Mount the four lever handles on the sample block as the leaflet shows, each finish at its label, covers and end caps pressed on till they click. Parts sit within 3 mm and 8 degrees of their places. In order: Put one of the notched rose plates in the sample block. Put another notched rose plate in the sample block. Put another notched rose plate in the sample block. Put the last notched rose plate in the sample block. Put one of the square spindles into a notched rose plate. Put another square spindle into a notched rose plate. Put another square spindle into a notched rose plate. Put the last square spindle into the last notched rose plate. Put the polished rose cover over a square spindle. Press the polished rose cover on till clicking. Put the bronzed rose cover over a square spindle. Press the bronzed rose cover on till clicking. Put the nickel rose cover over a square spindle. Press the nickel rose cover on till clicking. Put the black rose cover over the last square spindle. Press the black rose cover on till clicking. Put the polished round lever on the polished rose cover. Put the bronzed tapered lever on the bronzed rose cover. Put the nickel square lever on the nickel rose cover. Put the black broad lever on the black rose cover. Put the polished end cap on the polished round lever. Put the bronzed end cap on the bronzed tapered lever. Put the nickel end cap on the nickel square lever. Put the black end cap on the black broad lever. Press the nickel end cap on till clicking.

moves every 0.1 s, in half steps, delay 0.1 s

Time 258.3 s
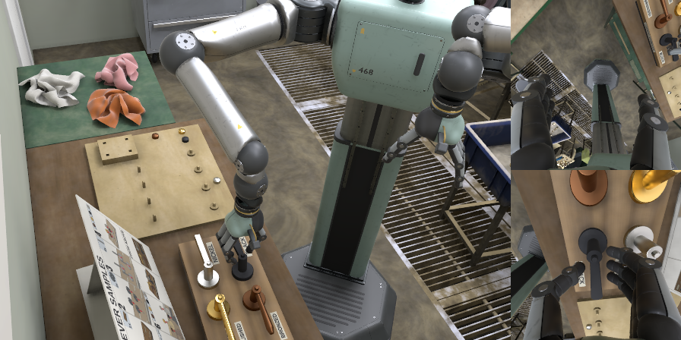C543 R505766461495600498406494465032t500474645i523524647m500524647r477524647e468658512 L599685457500600501405500530126t500576645i523426647m500426647r477426647e672609455

R500480503
R501488502
hold
hold
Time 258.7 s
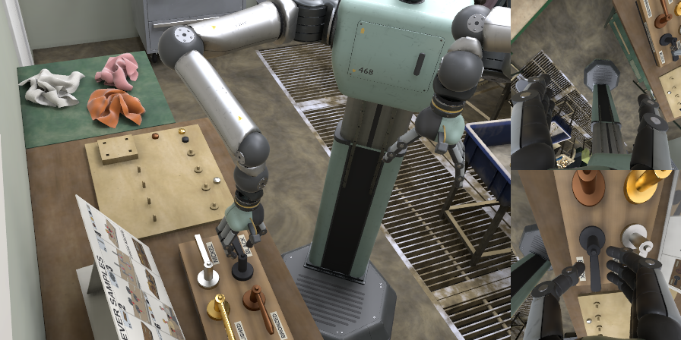C543 R505761462495600498406494465032t500474645i523524647m500524647r477524647e467656513 L600685457500600500405500530126t500576645i523426647m500426647r477426647e672609455

hold
Rt500498501i500504501m500502500r500504501
Rt500486504i500517503m500514503r500517503
Rt500472505i500547500m500532504r500547500
Rt500459501i500561491m500541500r500561491
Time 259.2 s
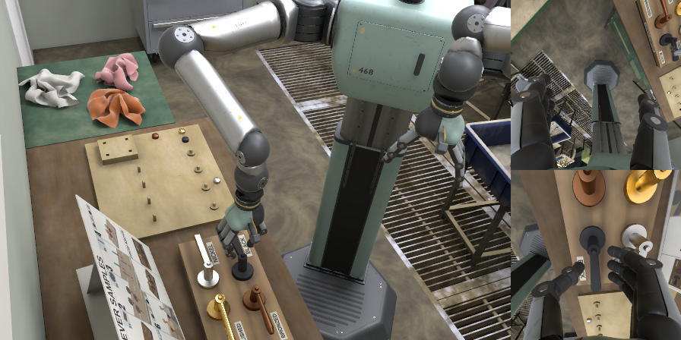C543 R505761462495600498406494465039t500471646i523529648m500528648r477529648e467656513 L600685457500600500405500530126t500576645i523426647m500426647r477426647e672609455

Rt500464497i500553484m500536496r500553484
Rt500475496i500534482r500533482
Rt500486496i500517488r500516488
Rt500491497r500509492
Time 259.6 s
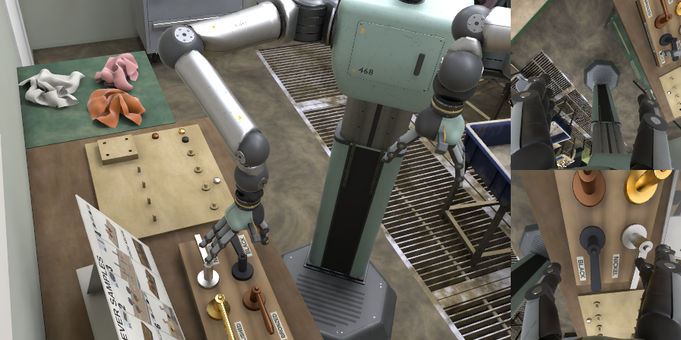C543 R505761462495600498406494465122t500432647i523593637m500571648r477593637e467656513 L600685457500600500405500530126t500576645i523426647m500426647r477426647e672609455

Rt500496499i500504496r500506494
R499496508t500501499m500496500r500505495
R495492519t500507500m500493500
R487492538500508500500t500510500m500490500
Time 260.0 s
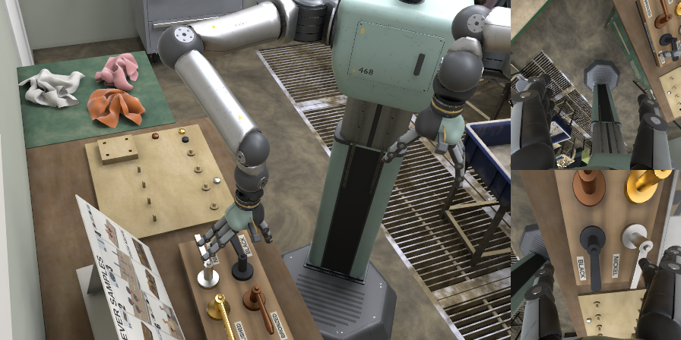C543 R505761462495600498406494465126t500425645i523599632m500573647r477598634e467656513 L600685457500600501405500530126t500576645i523426647m500426647r477426647e672609455

R479496560500524500500t500510499m500490499
R470500581499538498500t500509499m500490500
R466502594500546497500t500508499m500490500
R463506604500550497500t500506500m500490500e461506593
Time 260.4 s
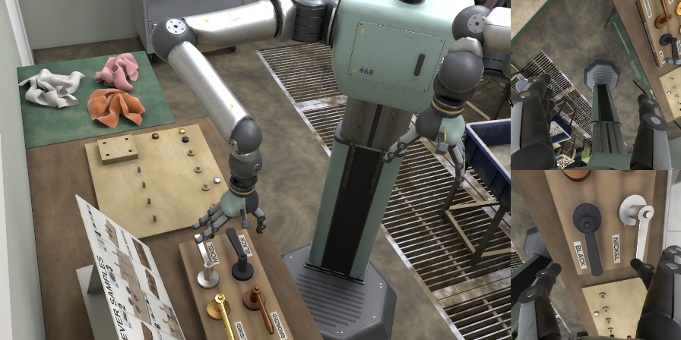C543 R501760474495600498402495481105t500437645i523599633m500560646r477598634e461656524 L600685457500600501405500530126t500576645i523426647m500426647r477426647e672609455

R465508603499550498500t500506500m500489500e468506598
R465510600499550498500t500507500m500489498e475508602
R465510600502548499500t500508500m500488493
R465510603502550499500t500509500m500488489
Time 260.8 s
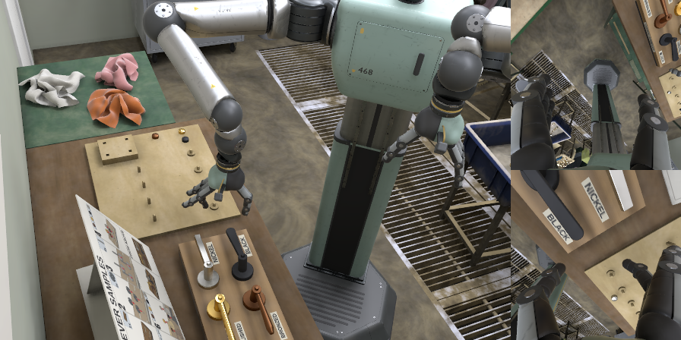C543 R493762496496600499402497519085t500444645i523599633m500547646r477598634e454658546 L599685457500600501405500530126t500576645i523426647m500426647r477426647e672610455

R463512604502550499500t500509499m500489487
R463512604500550500500t500509496m500490491
R465512603500548500500t500509492m500492495
R465512603502548499500t500509489m500498498
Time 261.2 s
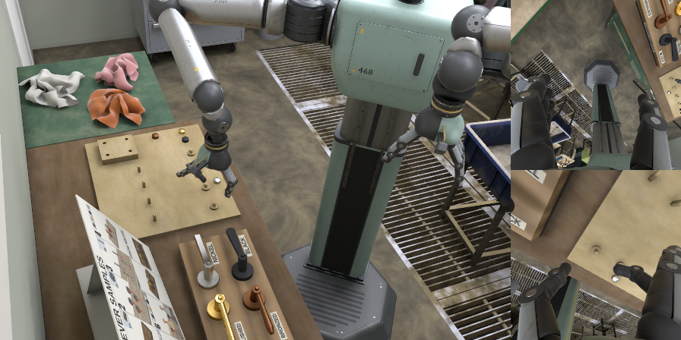C543 R485765518498600501416498554059t500454644i523599633m500531632r477598634e454661574 L599685457500600501405500530126t500576645i523426647m500426647r477426647e672610455

R466512602502550499500t500509487m500497499
R465514600501550502500t500509491
R463514601501548502500t500509495e556498609
R465514603503548500500t500500503m500497499e560498600
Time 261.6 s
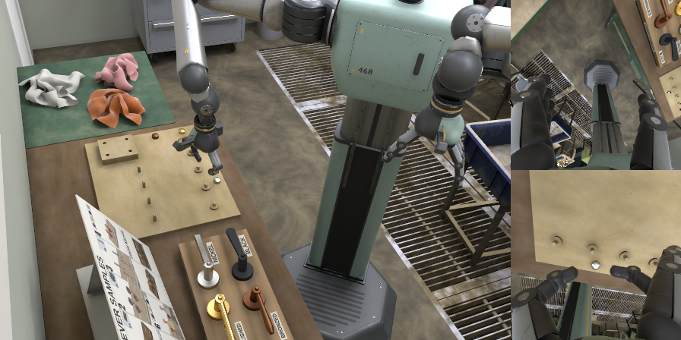C543 R477768541499600502442498581042t500467631i523599633m500527631r477598634e462661601 L599685457500600501405500530126t500576645i523426647m500426647r477426647e672610455

R466514604503550500500t500501503i500502499m500489496r500503498e564496592
R466516604501550502500t500497499i500504496m500500501r500505496e567494580
R465516603501550502500t500501497m500503501e564492567
R465516600501548502500t500501498m500505502e558492556
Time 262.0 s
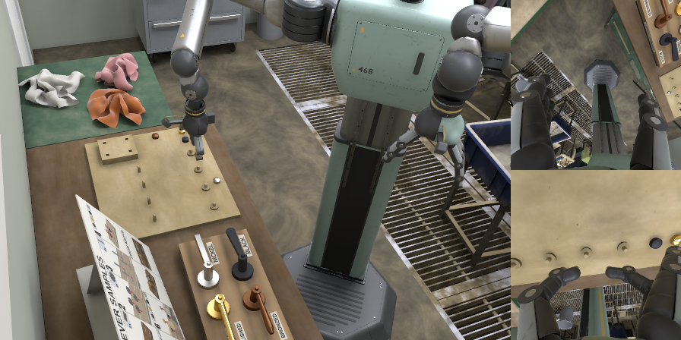C543 R470772563500600503476497597034t500469631i523600632m500520629r477600632e477660622 L599685457500600501405500530126t500576645i523426647m500426647r477426647e672610455

R466516602501550502500t500504499e556494547
R468518600503548500500e548500538
R466520599504548502500t500503500e539502530
R470520591503542503500e533504522
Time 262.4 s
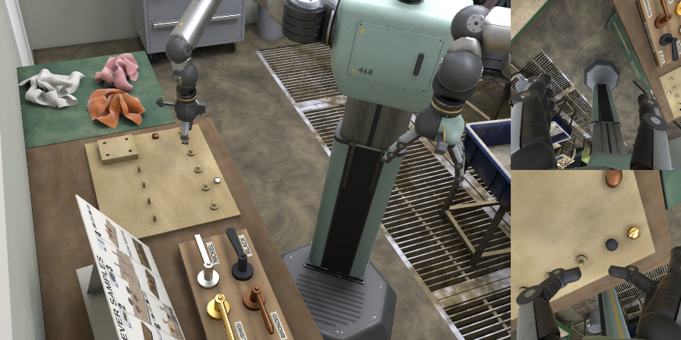C543 R462776584502600504513496599036t500471629i523602629m500525631r477601630e489659633 L599685457500600501405500530126t500576645i523426647m500426647r477426647e672609455

R478516572501530502500e523504515
R484512551501516502500e513506507
R489510532501506502500
R495508519
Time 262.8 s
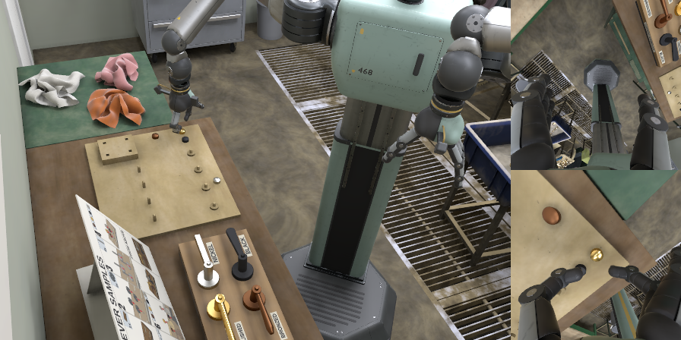C543 R456781600502600505536494593035t500473629i523602629m500525631r477602630e495660636 L599685457500600500405500530126t500576645i523426647m500426647r477426647e672610455

R499506508
R501502504
hold
hold
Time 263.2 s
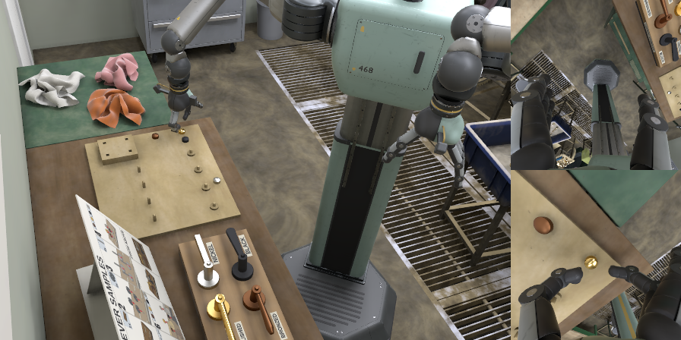C543 R455782603502600505537494593035t500473629i523602629m500525631r477602630e495661636 L599685457500600501405500530126t500576645i523426647m500426647r477426647e672609454

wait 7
R503500500
hold
R503498500
hold
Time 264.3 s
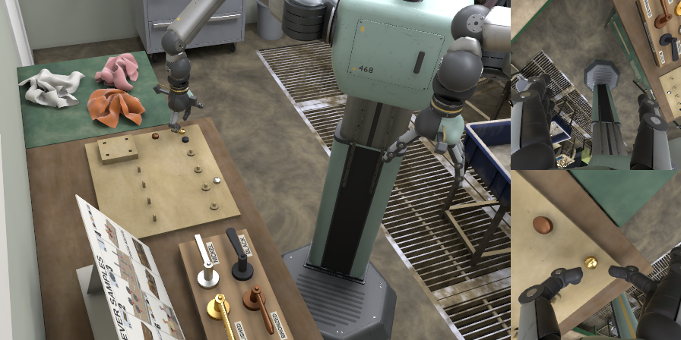C543 R455783603502600505537494593035t500473629i523602629m500525631r477602630e495661636 L599685457500600500405500530126t500576645i523426647m500426647r477426647e672609454

hold
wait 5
R503512497
R505526493
R503526495
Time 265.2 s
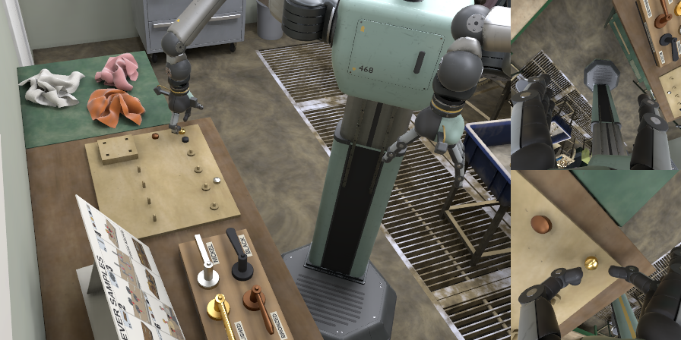C543 R456785602502600505537494593035t500473629i523602629m500525631r477602630e494661636 L599685457500600500405500530126t500576645i523426647m500426647r477426647e672609454

R503520500
R503514500
R503508500
hold
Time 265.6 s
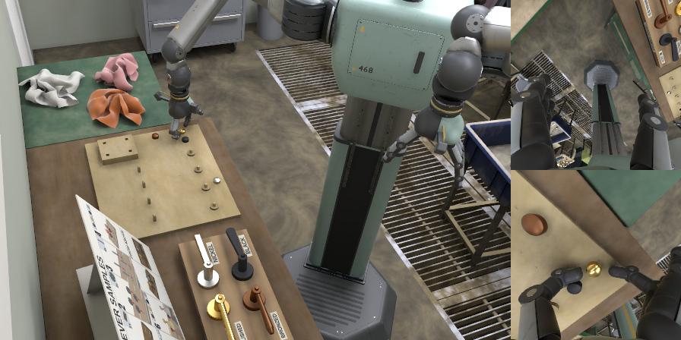C543 R456789602502600505537494593035t500473629i523602629m500525631r477602630e493664634 L599685457500600500405500530126t500576645i523426647m500426647r477426647e672609454

hold
Rt500501500m500498500
Rt500504500m500495500
hold
Rt500504500m500495500
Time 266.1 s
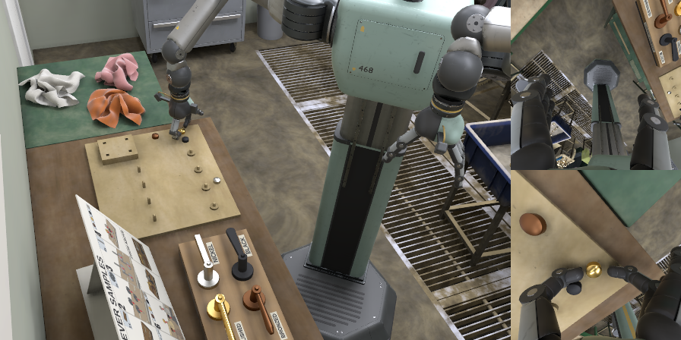C543 R456789602502600505537494593030t500474629i523602629m500522631r477602630e492664634 L599685457500600500405500530126t500576645i523426647m500426647r477426647e672609454

Rt500503500m500495500
Rt500503500m500495500
Rt500503500m500495500
Rt500504500m500495500
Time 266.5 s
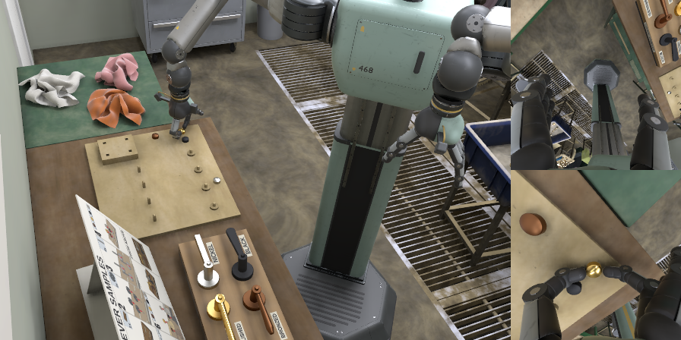C543 R456789602502600505537494593021t500478629i523602629m500517631r477602630e492664634 L599685457500600500405500530126t500576645i523426647m500426647r477426647e672609454

Rt500500499m500495500
Rt500504497i500498502m500493496r500500499
Rt500508495i500496503m500487492r500497502
R501500502t500513493i500494505m500482488r500494505
Ri500494505r500494505
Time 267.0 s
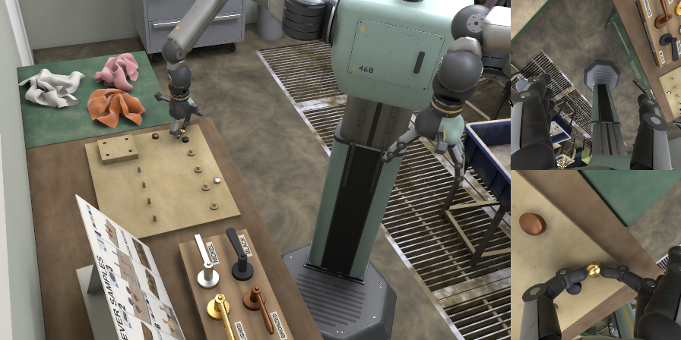C543 R456789602502600505537494593017t500479629i523600631m500514630r477597634e493664634 L599685457500600500405500530126t500576645i523426647m500426647r477426647e672609454

Rt500514493i500494505m500480488r500495503
Ri500493505r500496502
Ri500493504r500497502
Ri500493504r500493504
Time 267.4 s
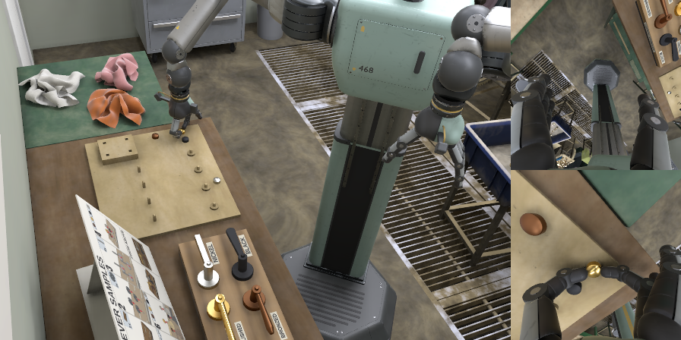C543 R456789602502600505537494593017t500480629i523592637m500514631r477590639e492664634 L599685457500600500405500530126t500576645i523426647m500426647r477426647e672609454

Ri500493504e505508503
R501492502
R503482497i500494503r500496502
R510470477i500495503m500480487r500496502
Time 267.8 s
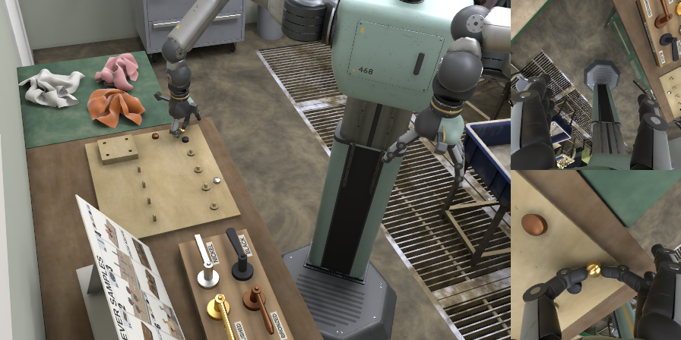C543 R456788602502600505537494593016t500480629i523585641m500514631r477584643e493665635 L599685457500600500405500530126t500576645i523426647m500426647r477426647e672610455

R515462452
R518460424i500496502r500497501e477496485
R523466407e466504476
R525470400t500513493i500497501r500498501e454510462
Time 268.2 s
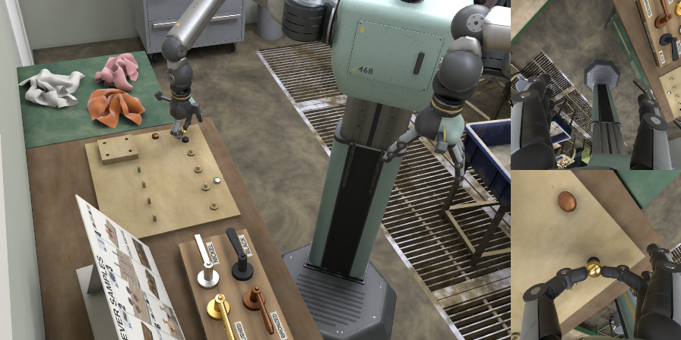C543 R459780589502600505537494593016t500480629i523580644m500514631r477579644e491662634 L599685457500600500405500530126t500576645i523426647m500426647r477426647e672610455

R525472398503500500500e442508454
R525474398e438510445
R525476398e430498428
R524476396e421480412
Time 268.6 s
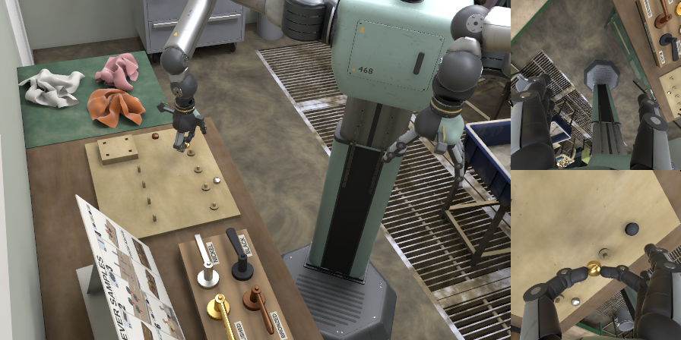C543 R464775567501600507537493593016t500480629i523578645m500513631r477578645e480664624 L599685457501600500405500530126t500576645i523426647m500426647r477426647e672609455

R527478396501500502500e422478396
R529480395
R529480395502500499500
R527480399
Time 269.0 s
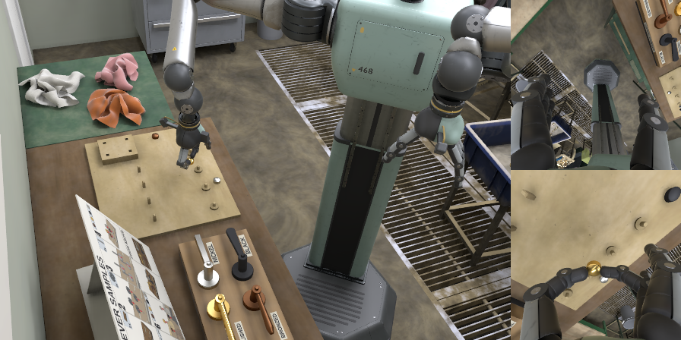C543 R468770544501600508537492593016t500480629i523578645m500513631r477578645e463661603 L599685457500600500405500530126t500576645i523426647m500426647r477426647e672609455

R527480396
R527480396
R527480396501500502500
R529482395
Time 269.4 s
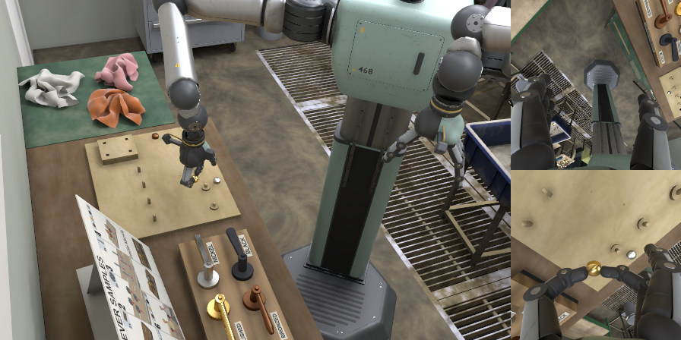C543 R473766522501600509537491593016t500480629i523578645m500513631r477578645e454660579 L599685457500600500405500530126t500576645i523426647m500426647r477426647e672609455

R529482395e494484374
R527482396502500499500
R524482396501500502500
R528484401501500502500
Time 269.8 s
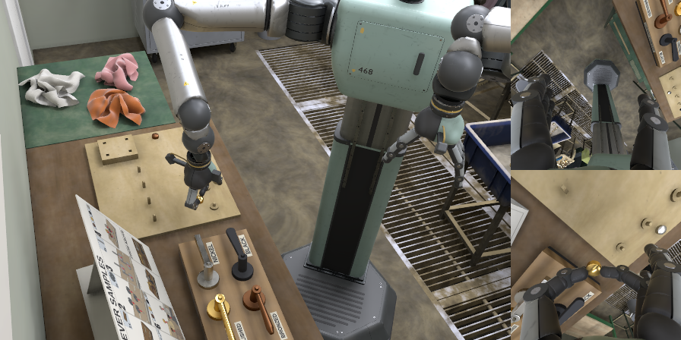C543 R478763498501599511537490592016t500480629i523578645m500513631r477578645e453658553 L599685457500600500405500530126t500576645i523426647m500426647r477426647e672609455

R530482397
R528484398500500500500
R528486398e544482392 Le499502498
R527486396501500502500e554474392
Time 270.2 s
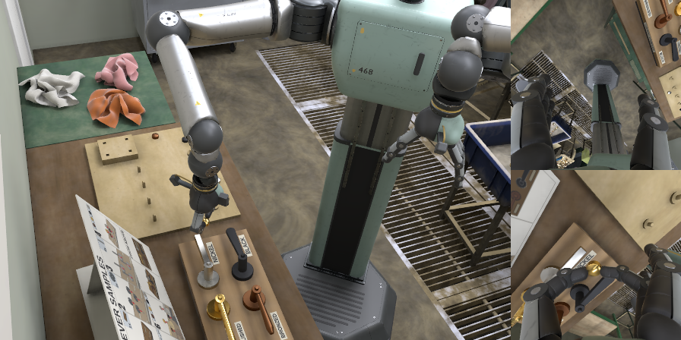C543 R484760476500599512537489592016t500480629i523578645m500513631r477578645e458657530 L599685457500600500405500530126t500576645i523426647m500426647r477426647e672609455

R526484395501500502500e559482398
R527486399
R528488398500500500500
R526492402501500502500
